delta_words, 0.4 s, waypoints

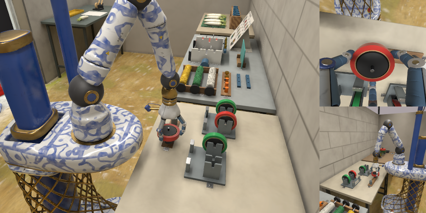R 45 659 821, 1 100 -1, 60 0 80, 90, tips 0 -54 146, 46 27 146, -45 26 146. Base. Camera 1505, 0 54 84, 100 -1 0

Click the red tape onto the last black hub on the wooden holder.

R down 13 near 1 tipaway 0 close 14t500540491i452472480m547473479 B500500500
